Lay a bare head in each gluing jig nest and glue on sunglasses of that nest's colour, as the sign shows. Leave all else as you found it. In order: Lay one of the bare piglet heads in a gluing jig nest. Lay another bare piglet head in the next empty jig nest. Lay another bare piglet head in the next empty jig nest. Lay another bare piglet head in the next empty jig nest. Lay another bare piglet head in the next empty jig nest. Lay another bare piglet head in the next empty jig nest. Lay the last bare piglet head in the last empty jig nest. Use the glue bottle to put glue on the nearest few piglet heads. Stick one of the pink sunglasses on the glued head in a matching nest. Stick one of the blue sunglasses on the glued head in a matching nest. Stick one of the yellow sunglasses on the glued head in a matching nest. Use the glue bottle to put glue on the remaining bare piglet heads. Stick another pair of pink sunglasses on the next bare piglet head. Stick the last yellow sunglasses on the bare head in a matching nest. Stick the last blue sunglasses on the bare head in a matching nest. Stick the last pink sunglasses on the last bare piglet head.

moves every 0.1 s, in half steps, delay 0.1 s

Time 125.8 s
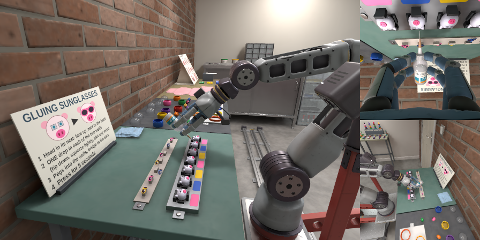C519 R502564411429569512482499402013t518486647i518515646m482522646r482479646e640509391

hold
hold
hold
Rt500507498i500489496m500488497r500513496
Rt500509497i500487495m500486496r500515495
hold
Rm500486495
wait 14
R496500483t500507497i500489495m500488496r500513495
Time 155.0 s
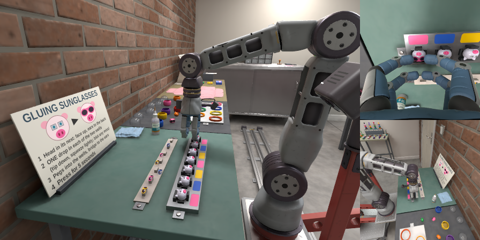C519 R511578423500600499481500402018t518482631i518516631m482510629r482490629e599494394

Rt500499500i500499500
R500500500i500501500m500501500r500499500
hold
Rt500498500i500502500m500502500r500498500
Rt500497500i500504500m500507501r500493501
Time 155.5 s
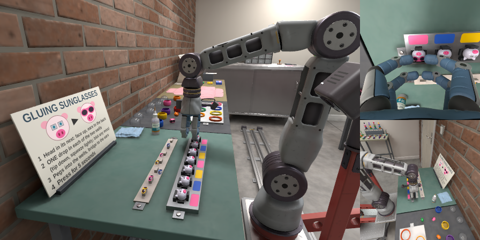C519 R511578423500600499481499402019t518481631i518516631m482511629r482489629e599494394

Rt500496500i500506500m500510501r500490501
Rt500498500m500509501r500491501
Ri500503500m500506501r500494501
Rt500501500
hold
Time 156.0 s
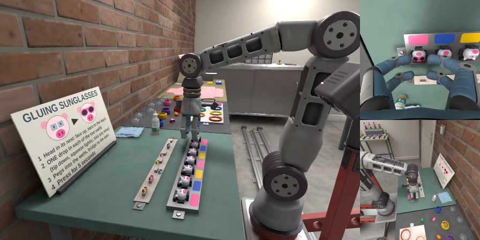C519 R511578423500600499481499402029t518477631i518522631m482521630r482479630e599494394

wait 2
R500498500
R498492499t500499500i500501500m500502500r500499500
R485482494501500503500
R467478487501498503500m500501500
R433488474t500499500r500499500
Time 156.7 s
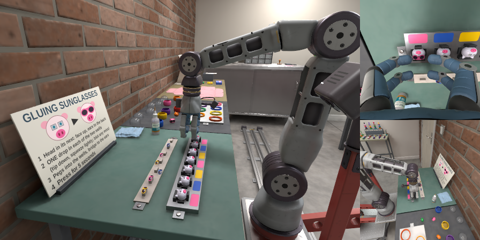C519 R510577423500600500481500402029t518478631i518523631m482523630r482478630e599494394

R403502462500498500500
R400516460498498499500
R418522468499500497500
R452520481499500497500
R478514491499500497500
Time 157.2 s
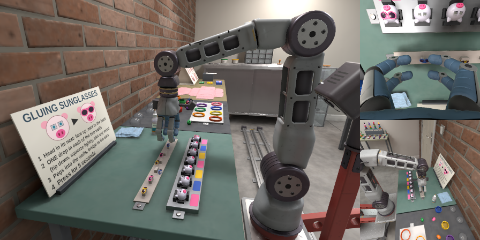C519 R491577415500600500482500402031t518477630i518523631m482523630r482477630e581494399

R494506498
hold
hold
hold
R500504500
R500508500
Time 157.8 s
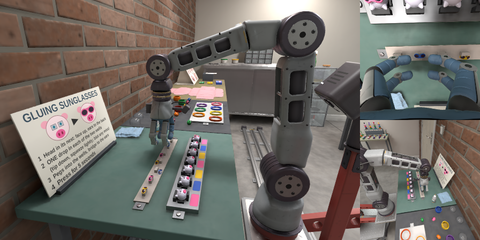C519 R488579413502600499482500402031t518477630i518523631m482523630r482477630e577494400

R500512500
R500512500
R500510500
R500508500t500502500i500498500m500499500r500502500
R500506500t500505500i500495500m500495500r500505500
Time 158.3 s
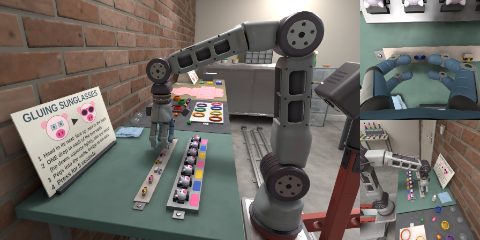C519 R488582413502600499482500402031t518477630i518523631m482523630r482477630e577494400

Rt500505500i500495500
Rt500504500i500495500m500495500r500505500
Ri500495500m500495500r500505500
Rt500502500
Rt500499500i500498499m500499500r500501500
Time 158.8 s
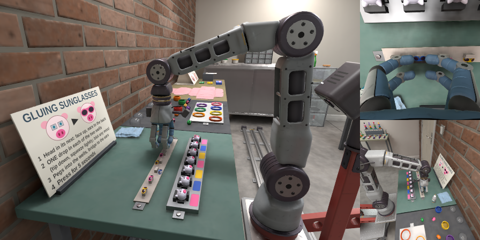C519 R488582413502600499482500402020t518482631i518518631m482518630r482482630e577494400

R500502500t500501498i500495497m500497498r500503498
R500500500
R502496501t500504498i500494498m500495498r500505498
R509484499499500502500
R522466498500500504500
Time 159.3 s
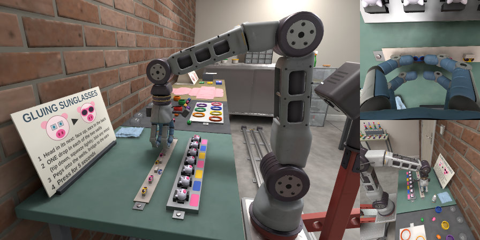C519 R488582413502600499482500402019t518481630i518516630m482514629r482486629e577494400

R552458493502500505500
R591462487502500505500
R603478485504500501500
R580500489501500496500
R543514494500500494500
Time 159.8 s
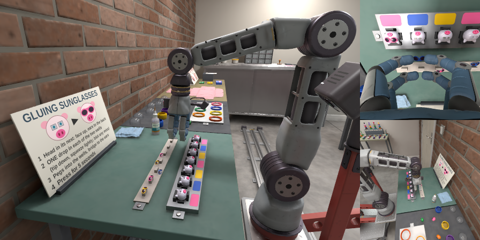C519 R503574411498600501482500402018t518482630i518516631m482511628r482490628e597494397

R518514498
hold
hold
hold
hold
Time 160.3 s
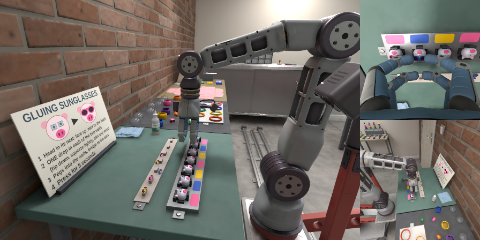C519 R509576411500600501482501402018t518482630i518516631m482511628r482490628e601495396

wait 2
R500506500500504500500
R500510500500506500500
R500510500
R500506500500502500500
hold
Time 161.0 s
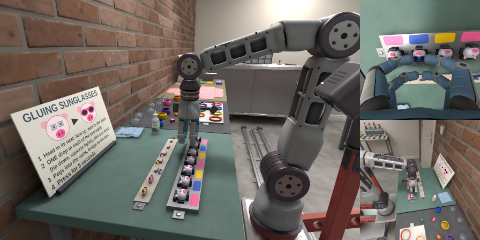C519 R509578411500600501479501402018t518482630i518516631m482511628r482490628e600494396

hold
hold
hold
R500502500
hold
R500504500
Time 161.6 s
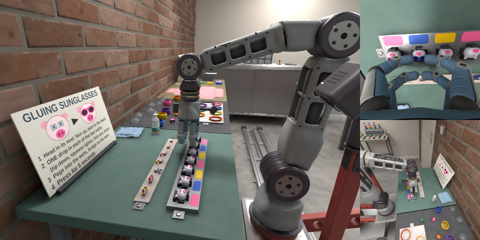C519 R509578411500600501479501402018t518482630i518516631m482511628r482490628e600494396

R500504500
hold
R500504500
hold
hold
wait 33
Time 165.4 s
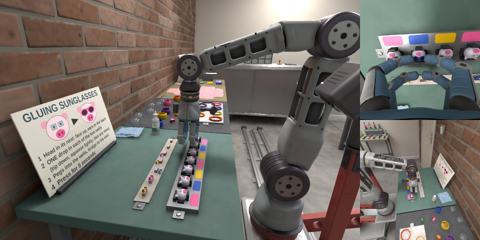C519 R509578411501600501479501402018t518482630i518516631m482511628r482490628e600494396

hold
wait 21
Rt500502500i500497499
R500502500t500500499i500499500
Rt500499500i500501500m500501500r500499500
R500500500
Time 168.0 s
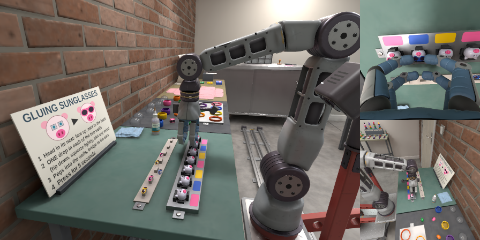C519 R509578411501600501479501402019t518481630i518516631m482511628r482490628e600494396

Rt500498500i500502500m500502500r500498500
Ri500502500m500502500r500498500
Rt500496500i500505500m500509501r500491501
Rm500509502r500491502
Rt500499501r500492502
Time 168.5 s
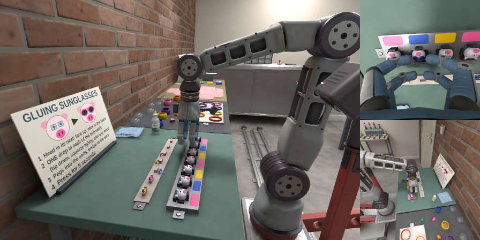C519 R509578411500600501479501402025t518478630i518519631m482516629r482484629e600494396

Ri500502500
Rm500502501
hold
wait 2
R500496500
R499492497t500499500i500501500m500502500r500498500
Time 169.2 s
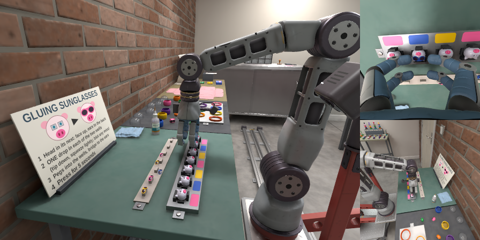C519 R509578411500600501479501402028t518478631i518522631m482522631r482479630e600494396

R491484484499498502500
R480480464499496502500
R461484431499492502500
R443492404500490500500
R436500389498492499500
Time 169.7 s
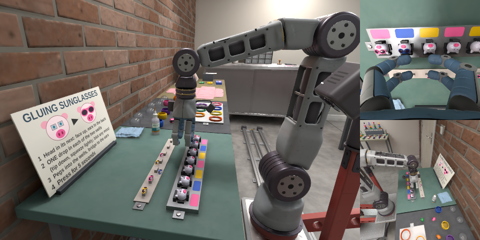C519 R504575401499600501483501401030t518477631i518523631m482523631r482477630e598494398

R435504386498494499500
R435506386
R435506386496500499500
R435510388496502499500
R436512391498504499500
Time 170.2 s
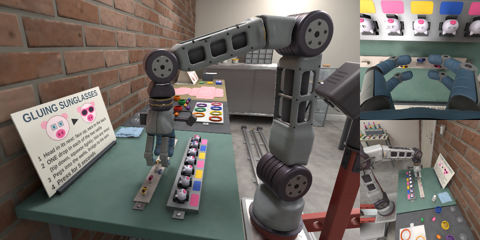C519 R488575372501600500486501401030t518477631i518523631m482523631r482477630e579494397

R444514403497506501500
R455514422497506501500
R472512452498504499500
R485510477
R495506491
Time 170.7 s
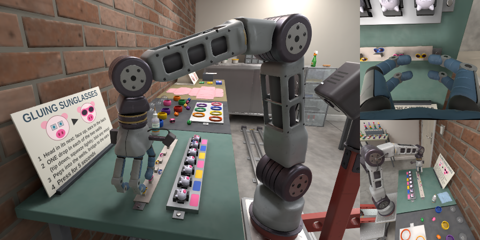C519 R477579353502600500482501402030t518477631i518523631m482524631r482477630e562497389

hold
R500500500
hold
hold
R500504500
R500510500
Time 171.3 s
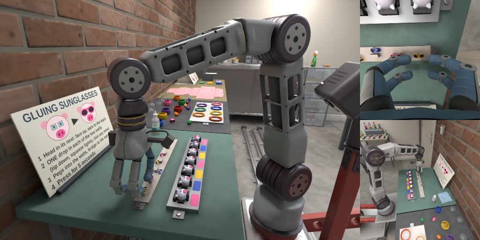C519 R477579352502600500482500402030t518477631i518523631m482524631r482477630e561497388

R500512500
R500512500
R500510500
R500510500t500503500i500498500m500498500r500501500
Rt500506500i500495500m500495500r500505500
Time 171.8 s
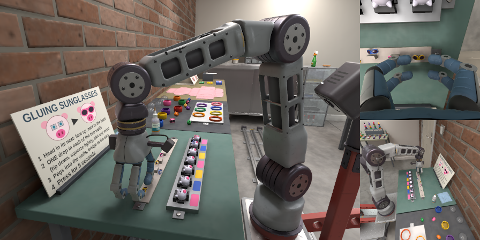C519 R477582352502600500482500402030t518477631i518523631m482524631r482477630e561497388

R500504500i500495500
Ri500495500m500495500r500505500
Rt500502500i500495500m500495500r500505500
Rt500498499i500498499m500499499r500501499
Rt500500498i500495497m500497498r500503498
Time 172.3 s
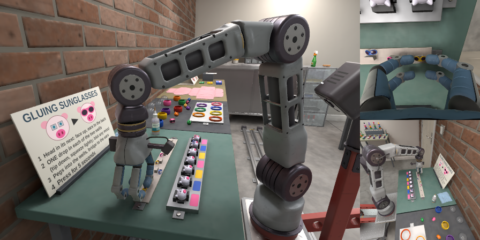C519 R477582352502600500482500402020t518482631i518518631m482518631r482482630e561497388

Rt500501498m500497498
R500498500t500503499i500495498m500495498r500504499
R500494500
R506484511t500504499i500495499r500503500
R519472529499498502500i500494499r500502500
